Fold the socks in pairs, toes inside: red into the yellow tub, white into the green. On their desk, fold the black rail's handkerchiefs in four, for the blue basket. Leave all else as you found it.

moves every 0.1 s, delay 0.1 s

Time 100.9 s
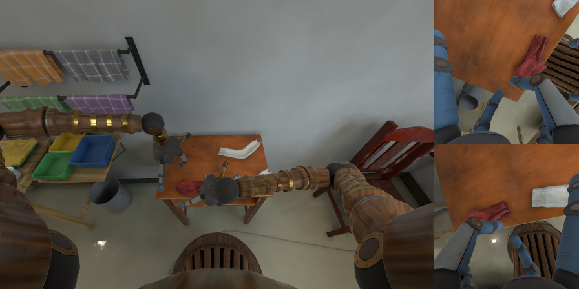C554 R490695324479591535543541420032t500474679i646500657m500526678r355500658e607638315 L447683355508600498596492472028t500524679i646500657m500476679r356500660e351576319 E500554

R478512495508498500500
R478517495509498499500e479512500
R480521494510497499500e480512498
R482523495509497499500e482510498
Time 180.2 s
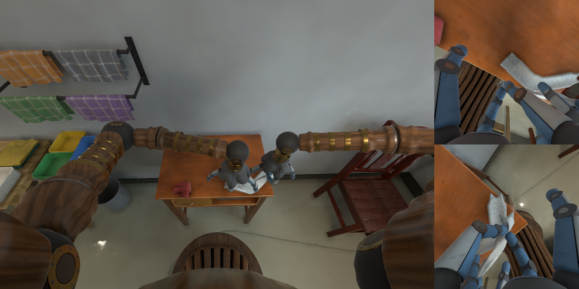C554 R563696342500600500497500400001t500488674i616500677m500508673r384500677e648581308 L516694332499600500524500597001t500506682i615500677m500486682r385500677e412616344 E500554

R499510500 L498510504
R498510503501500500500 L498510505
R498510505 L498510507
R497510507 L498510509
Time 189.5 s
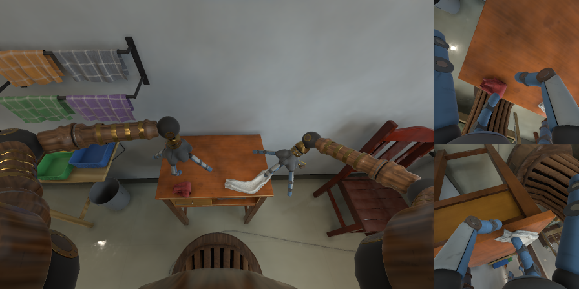C554 R571718357442578476440439448038t500472679i646500658m500529679r354500657e647616289 L455687355500600500524500597056t500538679i645500658m500462679r356500659e357598320 E500555

R504501504m500497500
R504501505
R504501505m501496499
R505502505
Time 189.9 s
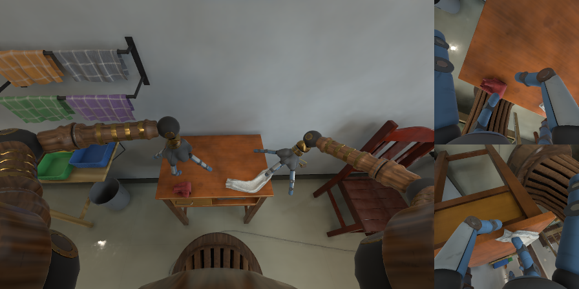C554 R573718358442578475440439449038t500472679i646500658m500530680r354500657e646616289 L455687355500600500524500597056t500538679i645500658m500462679r356500659e357598320 E500554

R505502505501500499500m501495498
R504502504
R504502504m501494498
R503502504m501493497
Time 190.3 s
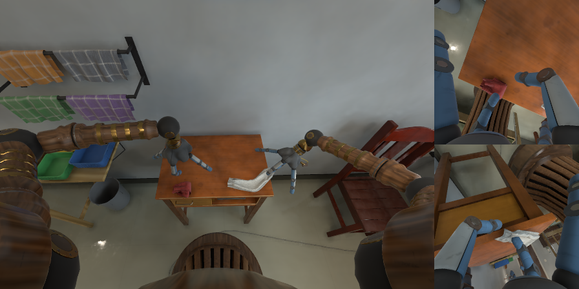C554 R575718360442578476440439448039t500472679i646500658m500530680r354500657e646616290 L455687355500600500524500597056t500538679i645500658m500462679r356500659e357598320 E500554

R503502504
Rm500493497
Rm500493497
hold
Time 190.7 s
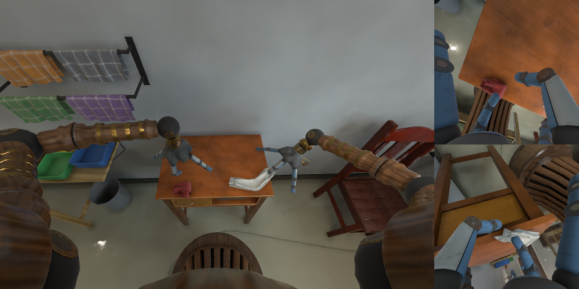C554 R576718361442578476440439448037t500472679i646500658m500528679r354500657e646616290 L455687355500600500524500597056t500538679i645500658m500462679r356500659e357598320 E500554

hold
R498501499
R496499497m501493498
R496498496m501494498
R496498496
R497498498m501499499
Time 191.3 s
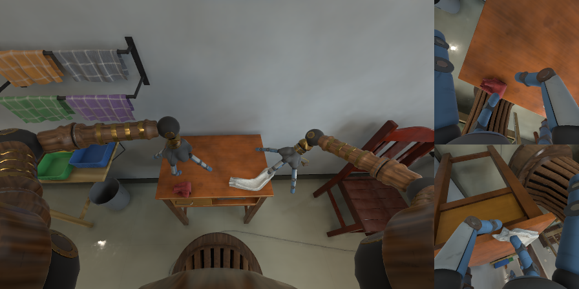C554 R575717360442578476440440448032t500472679i646500658m500523677r354500657e647616289 L455687355500600500524500597056t500538679i645500658m500462679r356500659e357598320 E500554

Rm501501500
Rm500505502
hold
Rm499504502
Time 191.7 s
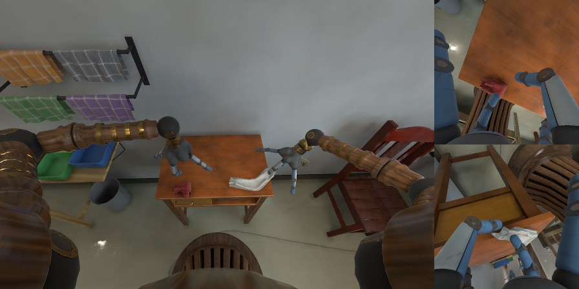C554 R575716359442578476440440448033t500472679i646500658m501524678r354500657e647615289 L455687355500600500524500597056t500538679i645500658m500462679r356500659e357598320 E500554

Rm499501501
Rt500505500m500496500
Rm500495500
Rt500505500m500495500
Rt500505500m500495500
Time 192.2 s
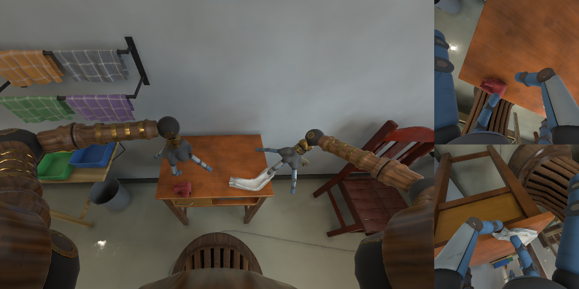C554 R575716359442578476440440448029t500476679i646500658m500524679r354500657e647615289 L455687355500600500524500597056t500538679i645500658m500462679r356500659e357598320 E500554

Rt500505500m500495500
Rt500505500m500494500
Rt500505500m500494499
Rt500505500m500493499
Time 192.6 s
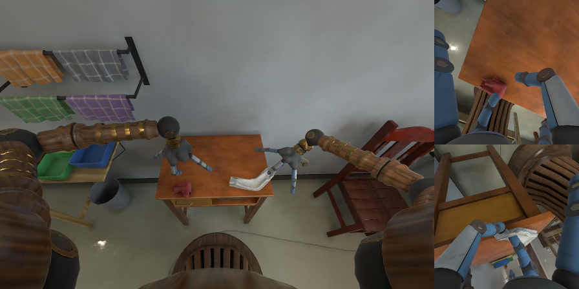C554 R575716359442578476440440448019t500482679i646500658m500520680r354500657e647615289 L455687355500600500524500597056t500538679i645500658m500462679r356500659e357598320 E500554

Rt500505500m500492499
Rt500505500m500497499
Rt500505500m500498498
Rt500506500
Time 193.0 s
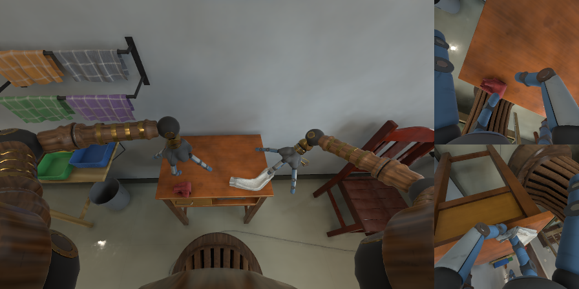C554 R575716359442578476440439448011t500488679i646500658m500518681r354500657e647615289 L455687355500600500524500597056t500538679i645500658m500462679r356500659e357598320 E500554

Rt500506500
Rt500506500
Rt500506500m500495498
Rt500504497i498500502m500489496r502500502
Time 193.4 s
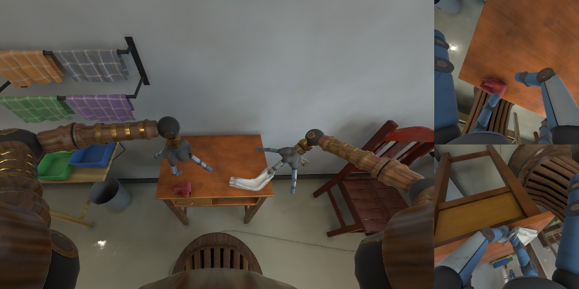C554 R575716359442578476440439448005t500494680i646500658m500519680r354500657e647615289 L455687355500600500524500597056t500538679i645500658m500462679r356500659e357598320 E500554

Rt500507494i492500506m500484492r506500505
Rt500509492m500479489r508500506
Rt500510494i492500506r508500506
R499502501i492500506r508500506
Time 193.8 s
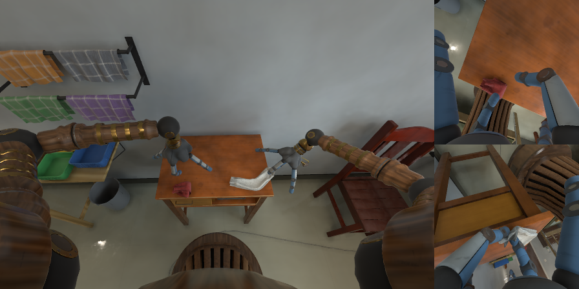C554 R575716359442578476440439448001t500496678i639500663m500517680r359500661e647615289 L455687355500600500524500597056t500538679i645500658m500462679r356500659e357598320 E500554

Ri492500505r508500505
R499501500i492500505r508500505
Ri492500505r508500505
R499501501i492500505r507500504
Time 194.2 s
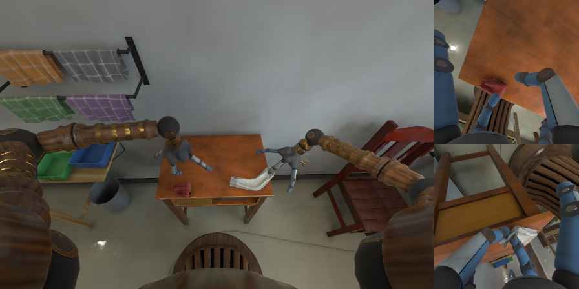C554 R575716359442578476440439448001t500496679i630500669m500517680r369500668e647615289 L455687355500600500524500597056t500538679i645500658m500462679r356500659e357598320 E500554

R499500501i492500504r507500504e501497500
Ri492500504r507500504
Ri493500504
Rr505500503
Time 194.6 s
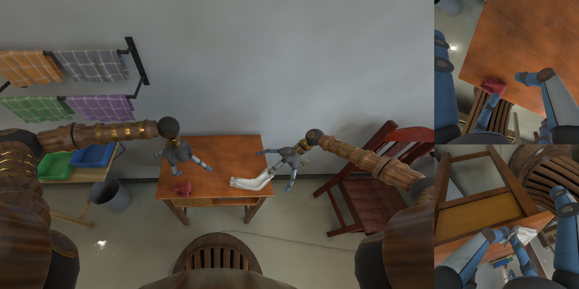C554 R575716359442578476440440448001t500496679i621500674m500517680r377500673e647614289 L455687355500600500524500597056t500538679i645500658m500462679r356500659e357598320 E500554

R499500501i496500502r506500503
hold
hold
R499498500500501498500
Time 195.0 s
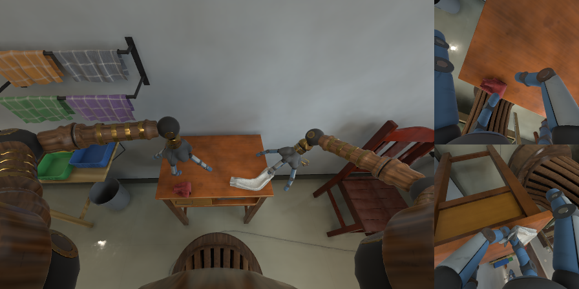C554 R575716359442578476440440448001t500496679i615500677m500517680r383500676e647614289 L455687355500600500524500597056t500538679i645500658m500462679r356500659e357598320 E500554

R499494500501501496500
R498492500502502495500
R497491499503502495500
R496490499503502494500
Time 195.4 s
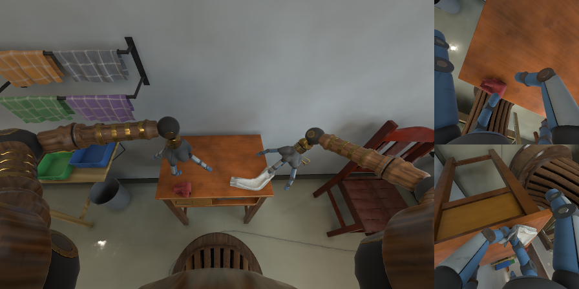C554 R575713359446581478436443448001t500496679i615500677m500517680r384500677e649611289 L455687355500600500524500597056t500538679i645500658m500462679r356500659e357598320 E500554

R496491498502502494500
R495491498502502493500e507483501
R494491497503502492500e507482502
R493490497504502491500e507481502
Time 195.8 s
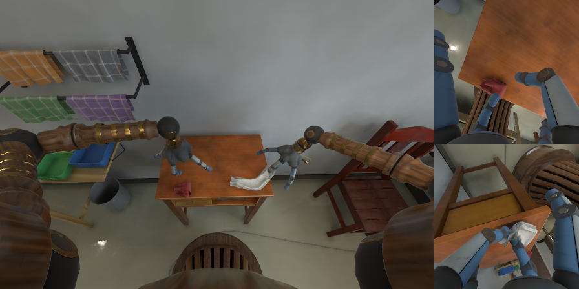C554 R574709358453587483429452448001t500496679i615500677m500517680r384500677e652605288 L455687355500600500524500597056t500538679i645500658m500462679r356500659e357598320 E500555

R492491495504502490500e506481503
R490491495504503490500e504480506
R489491495505503490500e502482507
R489492493505503489500
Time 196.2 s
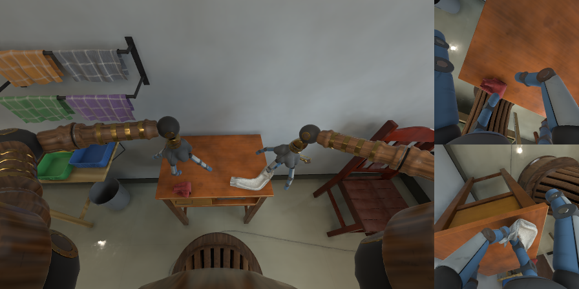C554 R571705357466594491421466449001t500496679i615500677m500517680r384500677e654596291 L455687355500600500524500597056t500538679i645500658m500462679r356500659e357598320 E500555

R488494493504503489500
R488496493504503489500
R488498493504503488500
R487498493504503488500
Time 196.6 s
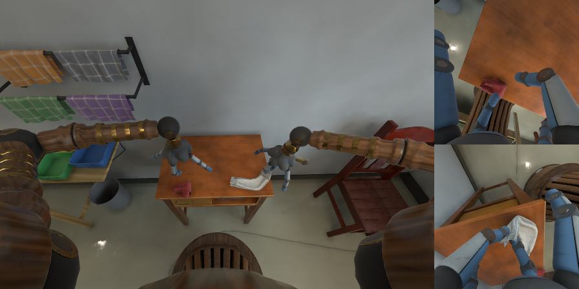C554 R567702354482598499415484451001t500496679i615500677m500516680r384500677e653590297 L455687355500600500524500597056t500538679i645500658m500462679r356500659e357598320 E500555

R486498493505503489500
R486499493505503489500
R486500492504503488500
R486501493504503488500
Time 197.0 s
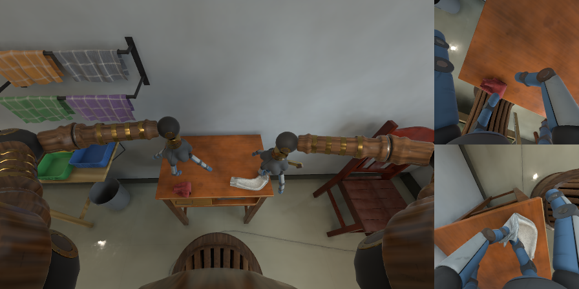C554 R562701351499600507411502455001t500496679i615500677m500516680r384500677e648591305 L455687355500600500524500597056t500538679i645500658m500462679r356500659e357598320 E500554

R486501494505503488500
R487502495505503488500
R486504494505503489500
R487506495504503489500
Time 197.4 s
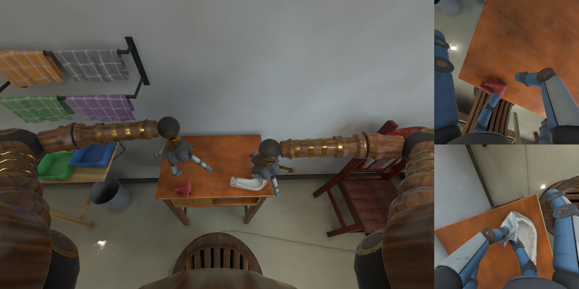C554 R557701348517598513411521460001t500496679i615500677m500516680r384500677e639596316 L455687355500600500524500597056t500538679i645500658m500462679r356500659e357598320 E500554

R488507496504503489500
R488507496504502489500
R489507496504502489500
R489508497504503490500
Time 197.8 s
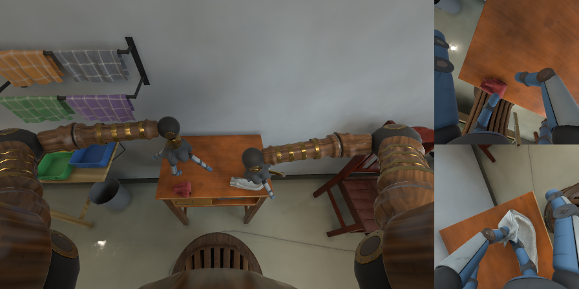C554 R553703346533593519414537465001t500496679i615500677m500516680r384500677e626602326 L455687355500600500524500597056t500538679i645500658m500462679r356500659e358598320 E500555

R490508497504503491500
R491508497504502491500
R493508498504502491500
R493508498503502492500e475509510
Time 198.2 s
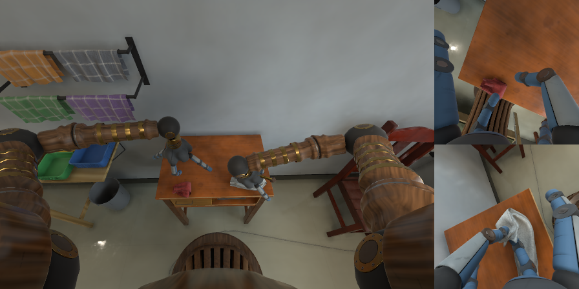C554 R550706344546586522419551471001t500495679i615500677m500516680r384500677e613609332 L455687355500600500524500597056t500538679i645500658m500462679r356500659e358598320 E500554

R493508498503502492500e474504512
R495506499502502494500e481502509
hold
hold
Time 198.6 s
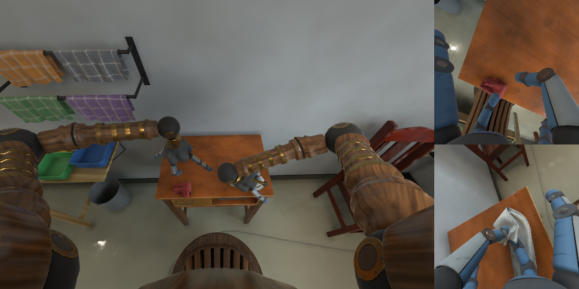C554 R548708343556579524424561476001t500495679i615500677m500516679r384500677e602612337 L455687355500600500524500597056t500538679i645500658m500462679r356500659e358598320 E500554

hold
hold
Rt500508494i504500498m500485491r496500499
R499499500t500498497i515500492m500493495r484500492
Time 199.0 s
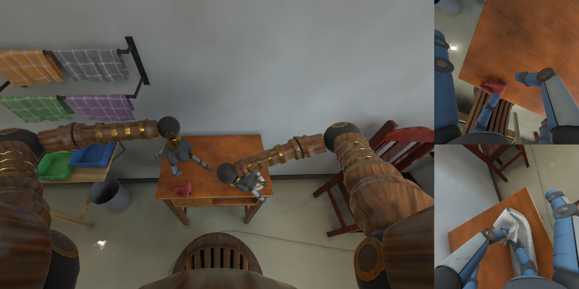C554 R548708343556579524424561477001t500495679i615500677m500516679r384500677e602612337 L455687355500600500524500597056t500538679i645500658m500462679r356500659e358598320 E500554

R499498501t500489500i526500484m500502499r482500490
R499498501t500484502i521500487m500505500r481500488
R497498500t500487501i514500490m500507502r484500488e500494503
R496497499t500494500i509500493m500504501r487500490e496489507
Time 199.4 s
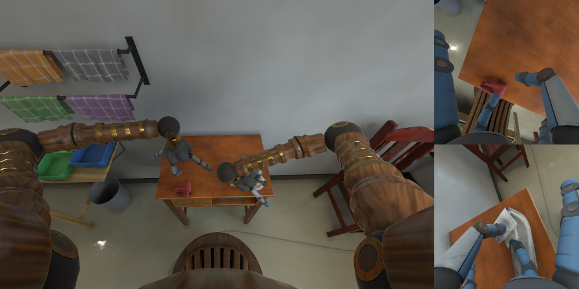C554 R548707343556579524424561476016t500482680i639500663m500517678r364500666e602612338 L455687355500600500524500597056t500538679i645500658m500462679r356500659e358598320 E500554

R493496499t500500499e493489508
R491496498e491490508
R488494496e487487511
R488492496e485484513
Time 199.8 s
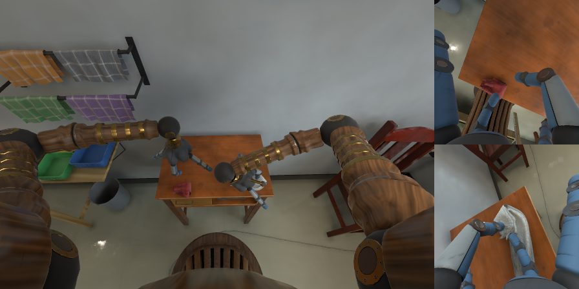C554 R545705342556579524424561477021t500480679i645500658m500520679r354500657e598608341 L455687355500600500524500597056t500538679i645500658m500462679r356500659e358598320 E500554

R492494498e490487509
Re499495502
hold
hold
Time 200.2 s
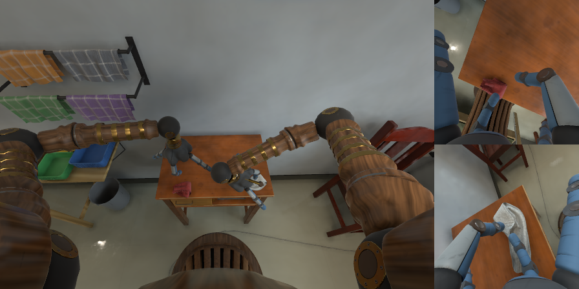C554 R542703341556579524424561477020t500480679i645500658m500520679r354500657e593603345 L455687355500600500524500597056t500538679i645500658m500462679r356500659e358598320 E500554

hold
R500493501499500503500 Lt500503500m500497500
R501484502497500507500
R504481503496500509500 L501501500
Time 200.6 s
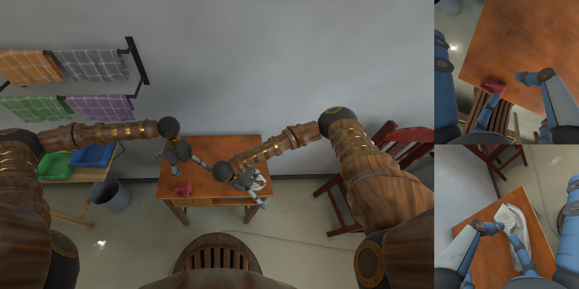C554 R543701341554581523423558476020t500480679i645500658m500520679r354500657e595602345 L455687355500600500524500597059t500539679i645500658m500461679r356500659e358598320 E500554

R505483503496500509500 L502501501
R506485503496500510500 L502501501
R508488504495500510500 L502501501
R512491505495500509500 L504501500500499500500
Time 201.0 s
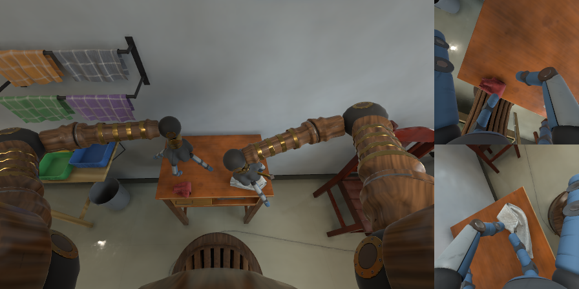C554 R545693342541589518415545472020t500480679i645500658m500520679r354500657e609595341 L456687355500600500524500597062t500541679i645500658m500459679r356500659e359598320 E500554

R515493506496500508500 L507502499
R521495507496500508500 L512502499
R527496508497500508500 L516502498500499500500
R532496509497500508500 L520503497
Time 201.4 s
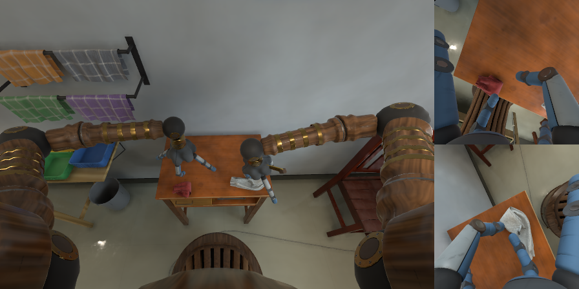C554 R553690345529595513410532470020t500480679i645500658m500520679r354500657e625588332 L461687355500600500523500597062t500541679i645500658m500459679r356500659e361599323 E500555

R535496510496500509500e547476459 L523503497500499500500
R538496511496500509500 L525503497500499500500
R540497511496500509500 L527504496500499500500
R540497510496500509500 L529504496
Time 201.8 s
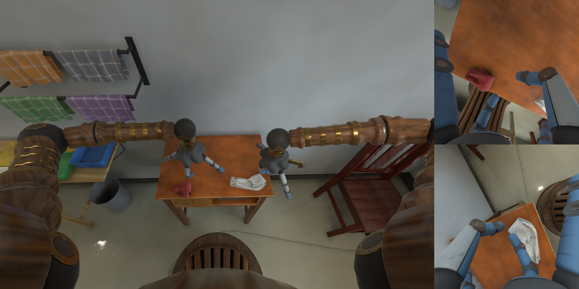C554 R568689348517598507407518468020t500480679i645500658m500520679r354500657e643579317 L471688353500600500521500598062t500541679i645500658m500459679r356500659e369602328 E500554

R539497509496500509500 L530504496500499499500
R535498508496500509500 L529504496
R531499506496501508500 L527505496500499500500
R527499505498501505500 L526506496500499499500
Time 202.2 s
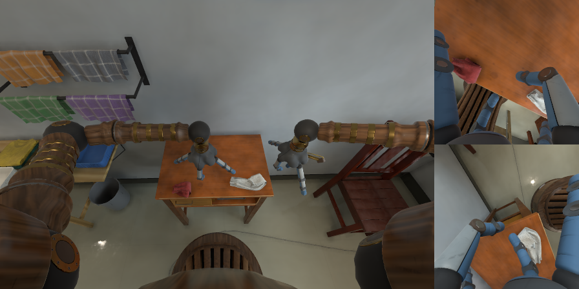C554 R584688351503600501405503468020t500480679i645500658m500520679r354500657e655572299 L484690351500600500520500598062t500541679i645500658m500459679r356500659e379606335 E500554

R524499504e510490480 L526506495
R521499504e507492485 L526508496500500498500
R520499504e506495486 L526510496499500497500
R519499503 L526511496
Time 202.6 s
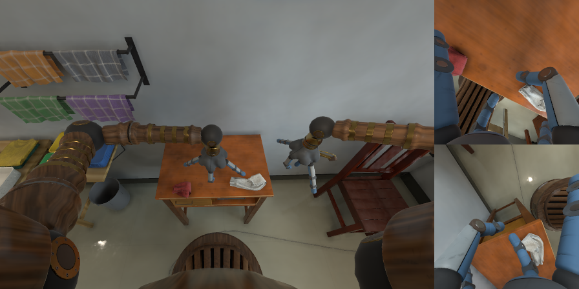C554 R594687353500600500405500468020t500480679i645500658m500520679r354500657e659568290 L496693349502600500519500598062t500541679i645500658m500459679r356500659e389610339 E500554

R518499502 L525511496500499498500
R516500502 L525512495
R515500502 L524513496500500498500
R513500502 L524513496500500498500
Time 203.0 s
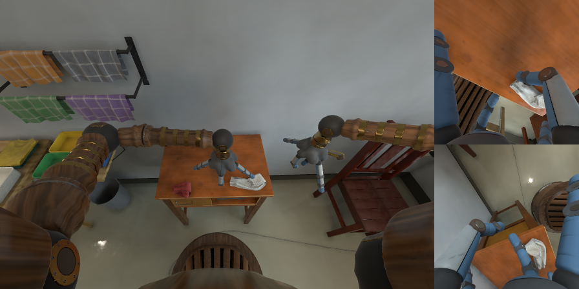C554 R602686353500600500405500468020t500480679i645500658m500520679r354500657e661566286 L508697346504600499518500598062t500541679i645500658m500459679r356500659e399614341 E500555

R511500502 L523512496500499498500
R510500501 L522511496500500498500e524513500
R509500501 L519511496500500498500e522511500
R505500500 L511507498e516506501
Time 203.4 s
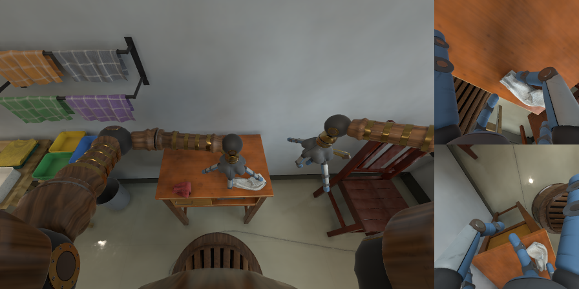C554 R608686354500600500405500468020t500480679i645500658m500520679r354500657e662565283 L518702344506600498518501598062t500541679i645500658m500459679r356500659e408619341 E500554

R501500500
hold
hold
L499505500
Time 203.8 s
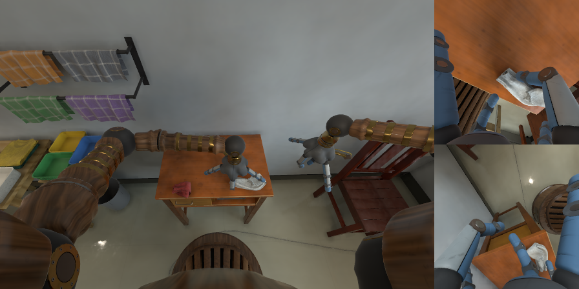C554 R609686354500600500405500468020t500480679i645500658m500520679r354500657e662565282 L520703344507600499518500598062t500541679i645500658m500459679r356500659e410621341 E500554

L499510501
L499513501
L499514501
L498514500
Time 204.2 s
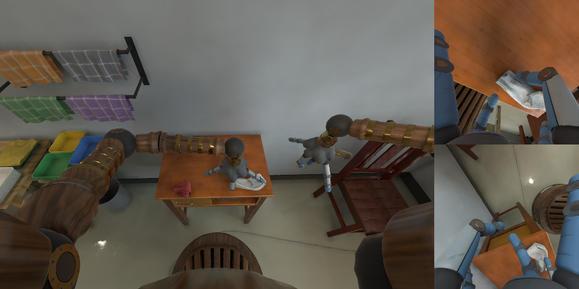C554 R609686354500600500405500468020t500480679i645500658m500520679r354500657e662565282 L520707344507600499518500598062t500541679i645500658m500459679r356500659e411622340 E500554

L498514500
L499513501
L499511501
hold
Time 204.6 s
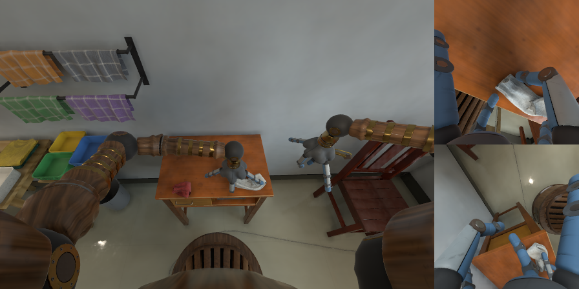C554 R609686354500600500405500468020t500480679i645500658m500520679r354500657e662565282 L520713344507600499518500598062t500541679i645500658m500459679r356500659e411624339 E500555

hold
R499501501 L499502501
hold
Lt500498500m500502500r498500498
Lt500496500m500505500
L499503500t500496500
Lt500496500m500505500
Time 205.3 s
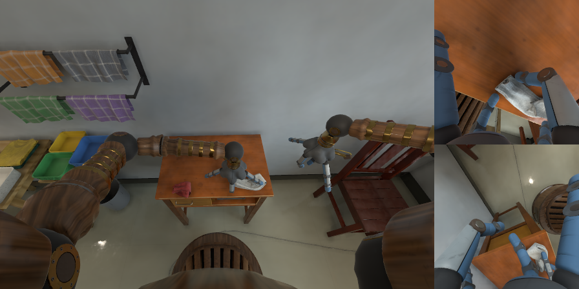C554 R609686354500600500405500468020t500480679i645500658m500520679r354500657e662565282 L520713344507600499518500598057t500538679i645500658m500462679r357500660e411624339 E500554

Lt500496500m500505500
Lt500496500
Lt500496500m500504500
Lt500496500m500504500
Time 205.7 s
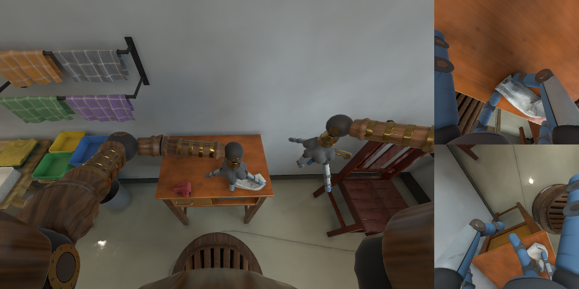C554 R609686354500600500405500468020t500480679i645500658m500520679r354500657e662565282 L520713344507600499518500598048t500534679i645500658m500466679r357500660e411625339 E500554

Lt500496500m500504500
L498502500500500500500t500496500m500504500
Lt500496500m500504500
L499503501t500496500m500504500
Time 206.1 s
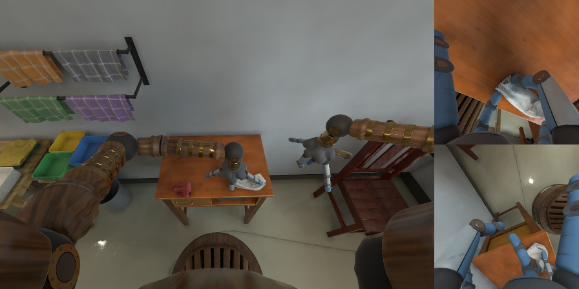C554 R609686354500600500405500468020t500480679i645500658m500520679r354500657e662565282 L520713344507600499518500598039t500529679i645500658m500471678r357500660e411624339 E500554

Lt500496500m500504500
Lt500496500m500504500
Lt500496500m500504500
Lt500496500m500504500
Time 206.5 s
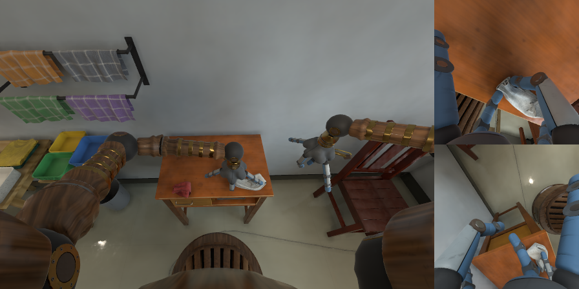C554 R609686354500600500405500468020t500480679i645500658m500520679r354500657e662565282 L520713344507600499518500598030t500525679i645500658m500475678r357500660e411624339 E500554

Lt500496500m500504500
Lt500496500m500504500
Lt500496500m500504500
Lt500496500m500504500
